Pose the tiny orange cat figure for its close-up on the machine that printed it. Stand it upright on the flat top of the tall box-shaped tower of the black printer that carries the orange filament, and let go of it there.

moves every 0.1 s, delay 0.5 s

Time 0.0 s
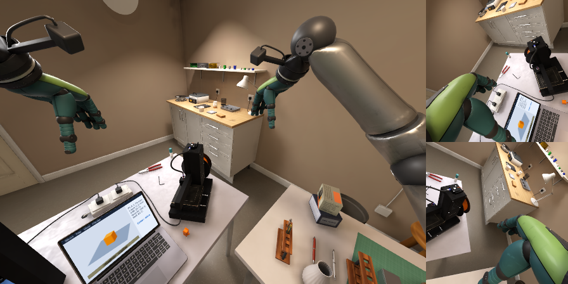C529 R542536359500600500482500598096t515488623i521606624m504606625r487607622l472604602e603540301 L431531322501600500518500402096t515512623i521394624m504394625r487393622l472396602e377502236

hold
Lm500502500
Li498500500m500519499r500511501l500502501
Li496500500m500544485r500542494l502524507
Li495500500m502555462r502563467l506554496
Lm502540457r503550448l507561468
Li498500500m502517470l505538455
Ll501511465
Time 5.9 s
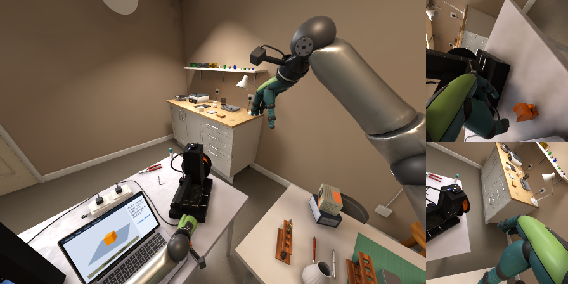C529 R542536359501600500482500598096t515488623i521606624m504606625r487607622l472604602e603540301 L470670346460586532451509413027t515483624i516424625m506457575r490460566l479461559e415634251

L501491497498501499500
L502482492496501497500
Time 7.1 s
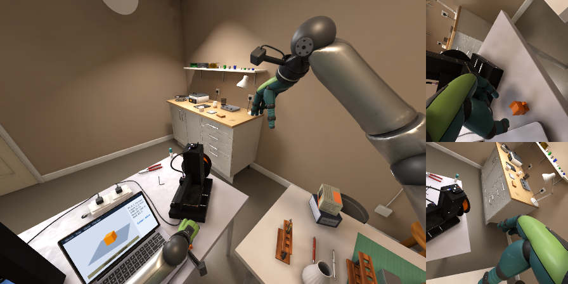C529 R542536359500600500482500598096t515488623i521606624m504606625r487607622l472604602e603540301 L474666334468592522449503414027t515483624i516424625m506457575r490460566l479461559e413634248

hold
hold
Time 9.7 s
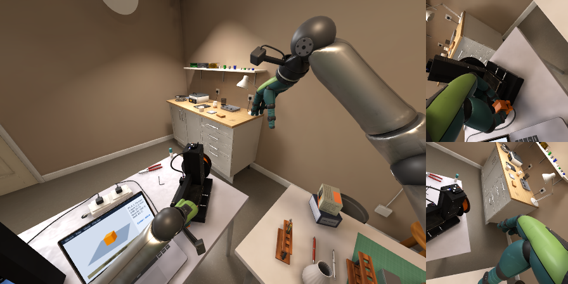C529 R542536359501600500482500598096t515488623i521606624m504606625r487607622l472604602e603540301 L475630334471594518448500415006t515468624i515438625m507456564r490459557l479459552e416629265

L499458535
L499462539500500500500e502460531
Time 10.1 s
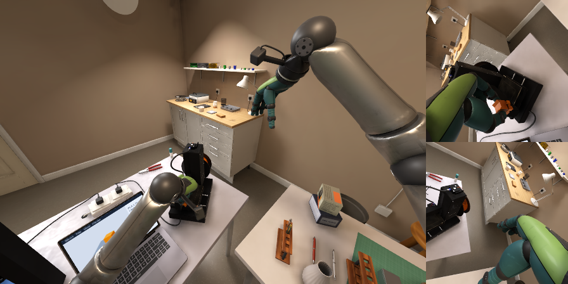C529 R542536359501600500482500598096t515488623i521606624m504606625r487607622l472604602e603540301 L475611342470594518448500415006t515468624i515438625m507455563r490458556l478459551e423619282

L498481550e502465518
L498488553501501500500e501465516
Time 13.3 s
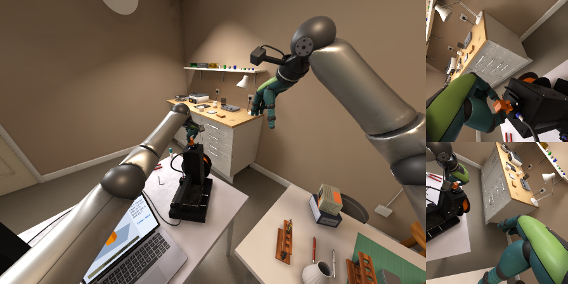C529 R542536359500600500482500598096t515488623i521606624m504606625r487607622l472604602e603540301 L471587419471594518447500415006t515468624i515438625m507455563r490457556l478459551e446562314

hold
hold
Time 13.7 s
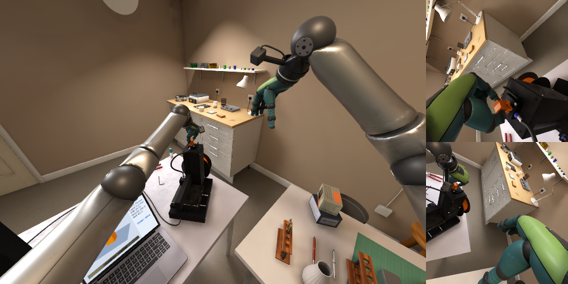C529 R542536359500600500482500598096t515488623i521606624m504606625r487607622l472604602e603540301 L471588419471594518447500415006t515468624i515438625m507455563r490457556l478459551e446563314

Lt500494498i501506498
Lt500499500i500501500
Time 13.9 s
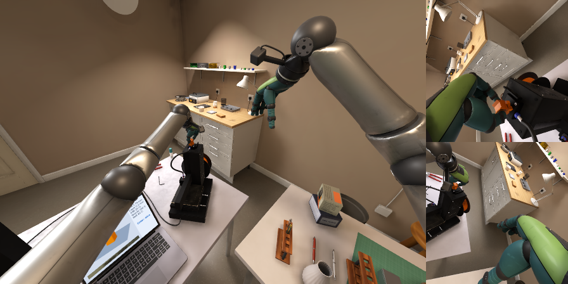C529 R542536359500600500482500598096t515488623i521606624m504606625r487607622l472604602e603540301 L471588419471594518447500415006t515468624i515438625m507455563r490457556l478459551e446563314

Lt500501500i500499500
Lt500501500i500498500
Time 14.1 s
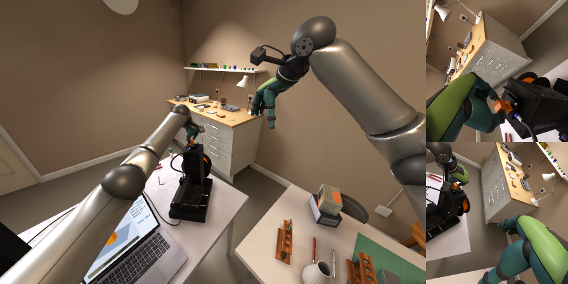C529 R542536359500600500482500598096t515488623i521606624m504606625r487607622l472604602e603540301 L471588419471594518447500415006t515468624i515438625m507455563r490457556l478459551e446563314

Lt500502500i500498500
Lt500502500i500497500
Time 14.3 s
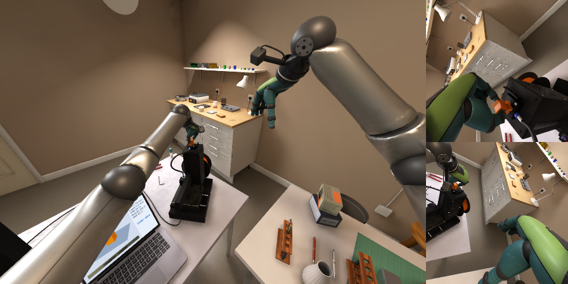C529 R542536359500600500482500598096t515488623i521606624m504606625r487607622l472604602e603540301 L471588419471594518447500415006t515468624i515438625m507455563r490457556l478459551e446563314

Lt500503500i500497500
Lt500503500i500497500m500501505r500501502l500501503
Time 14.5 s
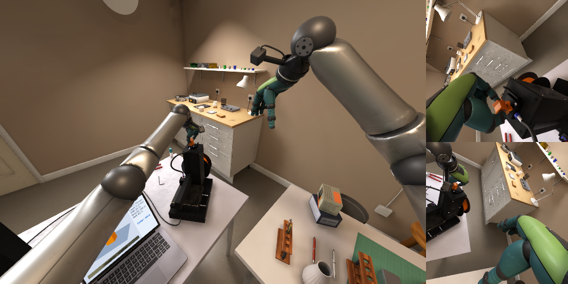C529 R542536359500600500482500598096t515488623i521606624m504606625r487607622l472604602e603540301 L471588419471594518447500415008t515469624i515437625m507455563r490457556l478459551e446563314

Lt501503500i500497500m500502507r500502506
Lm500502507r500501504l501503504
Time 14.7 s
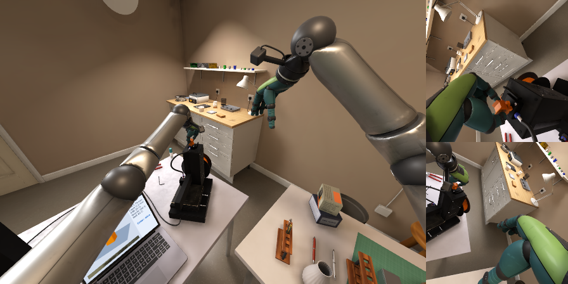C529 R542536359500600500482500598096t515488623i521606624m504606625r487607622l472604602e603540301 L471588419471594518447500415009t515470624i515436625m507455563r490457556l478459551e446563314

L500497500t500505500i500495500m500500505r500503504l501501504
L500491500t500510500i500490500m500499504r500502504l501501504
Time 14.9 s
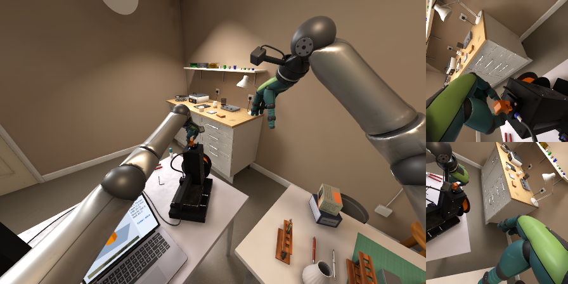C529 R542536359500600500482500598096t515488623i521606624m504606625r487607622l472604602e603540301 L471588419471594518447500415011t515471624i515435625m507455563r490457556l478459551e446563314

L500484498t500513500i500488500m500500502
L499476494m500500502l500500502
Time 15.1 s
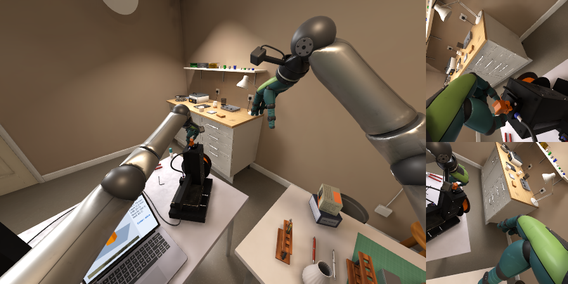C529 R542536359500600500482500598096t515488623i521606624m504606625r487607622l472604602e603540301 L471588419471594518447500415014t515474624i515433625m507456565r490458557l478459553e446563314

L497471487r500500502
L496468475r500499502l500500501
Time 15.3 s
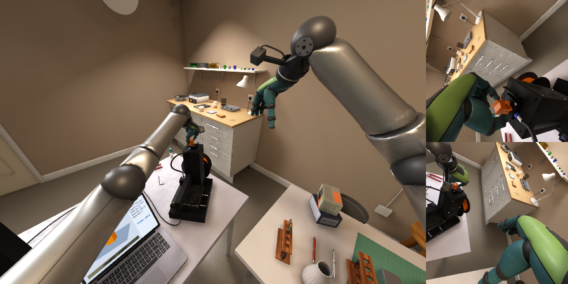C529 R542536359500600500482500598096t515488623i521606624m504606625r487607622l472604602e603540301 L471588419471594518447500415015t515475624i515431625m507457570r490459561l479461555e446563314

L495471466
L494477463
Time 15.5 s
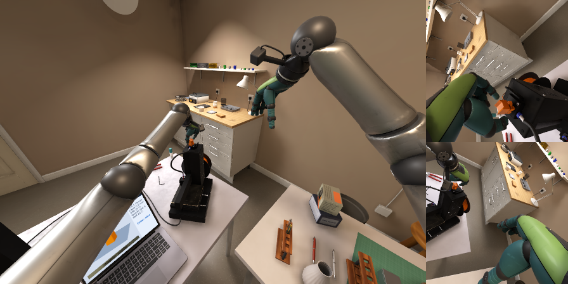C529 R542536359500600500482500598096t515488623i521606624m504606625r487607622l472604602e603540301 L471585419471594518447500415025t515481624i515424625m507457572r490461563l479461558e447562314

L495483467499499500500
L496487473
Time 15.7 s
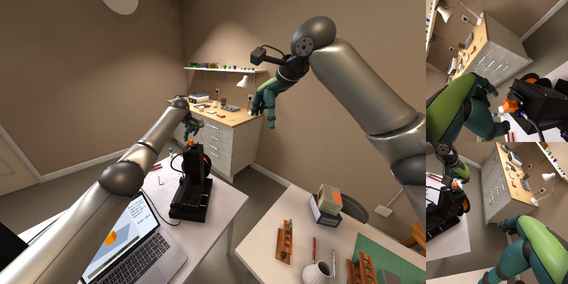C529 R542536359500600500482500598096t515488623i521606624m504606625r487607622l472604602e603540301 L471580417471594518447500415034t515487624i515419625m507457573r490461564l479461559e446561314

L497492482
L499497492
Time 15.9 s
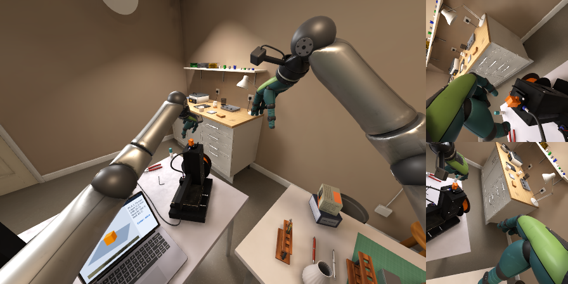C529 R542536359500600500482500598096t515488623i521606624m504606625r487607622l472604602e603540301 L470573411471594519447501415036t515488624i515418625m507457574r490460566l479461559e441562314

hold
hold
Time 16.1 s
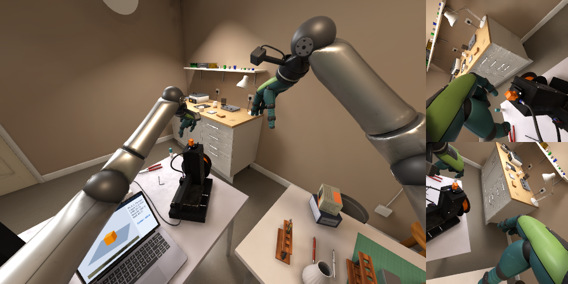C529 R542536359500600500482500598096t515488623i521606624m504606625r487607622l472604602e603540301 L469568403471594519447501415036t515489624i515418625m507457574r490460566l479461559e435566313

hold
hold
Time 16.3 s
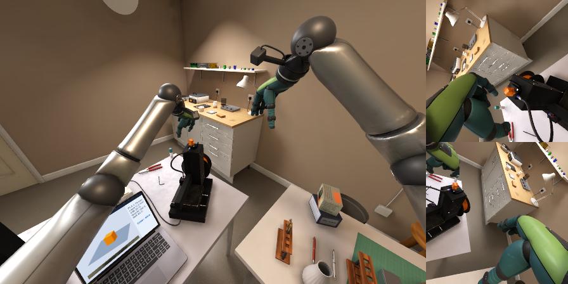C529 R542536359500600500482500598096t515488623i521606624m504606625r487607622l472604602e603540301 L468566398471594518448500415036t515489624i515418625m507457574r490460566l479461559e432568312

hold
hold
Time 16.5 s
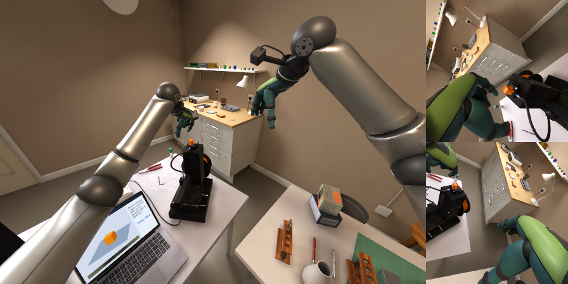C529 R542536359500600500482500598096t515488623i521606624m504606625r487607622l472604602e603540301 L468566397471594518448500415036t515489624i515418625m507457574r490460566l479461559e431569312

hold
hold
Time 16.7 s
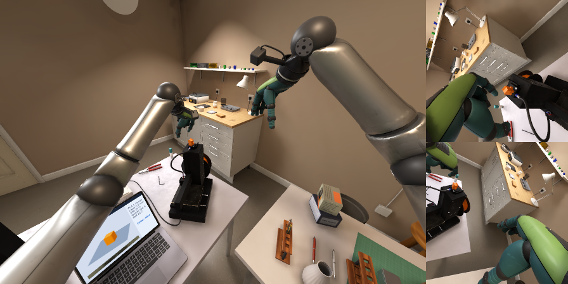C529 R542536359500600500482500598096t515488623i521606624m504606625r487607622l472604602e603540301 L468566397471594518448500415036t515489624i515418625m507457574r490460566l479461559e431568312

hold
hold
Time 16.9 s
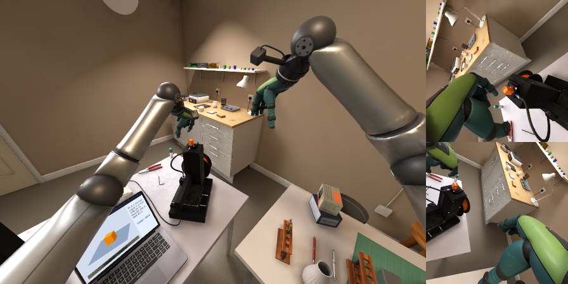C529 R542536359500600500482500598096t515488623i521606624m504606625r487607622l472604602e603540301 L468566397471594518448500415036t515489624i515418625m507457574r490460566l479461559e431568312

hold
hold
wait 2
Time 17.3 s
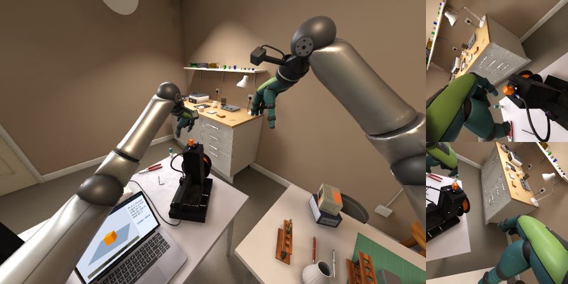C529 R542536359500600500482500598096t515488623i521606624m504606625r487607622l472604602e603540301 L468566397471594518448500415036t515489624i515418625m507457574r490460566l479461559e431568312

hold
hold
hold
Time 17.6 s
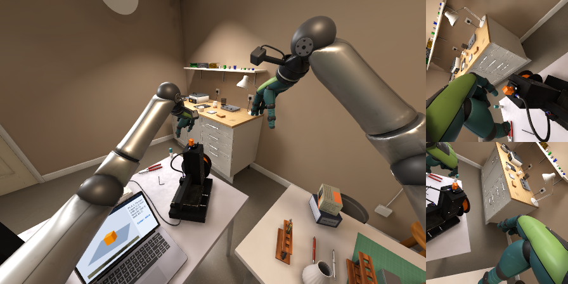C529 R542536359500600500482500598096t515488623i521606624m504606625r487607622l472604602e603540301 L468565397471594518448500415036t515489624i515418625m507457574r490460566l479461559e431568312

hold
hold
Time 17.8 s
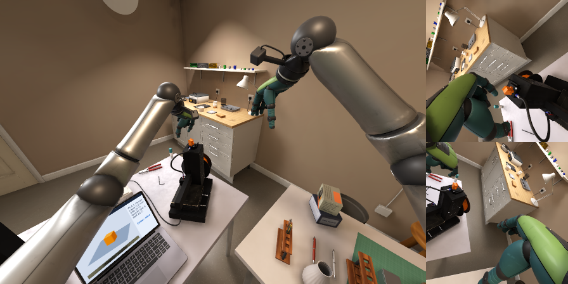C529 R542536359500600500482500598096t515488623i521606624m504606625r487607622l472604602e603540301 L468566397471594518448500415036t515489624i515418625m507457574r490460566l479461559e431568312

hold
hold
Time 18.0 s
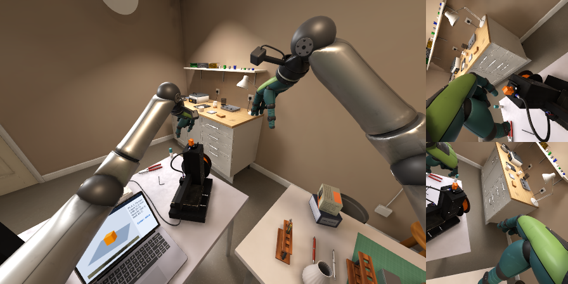C529 R542536359500600500482500598096t515488623i521606624m504606625r487607622l472604602e603540301 L468566397471594518448500415036t515489624i515418625m507457574r490460566l479461559e431568312

done
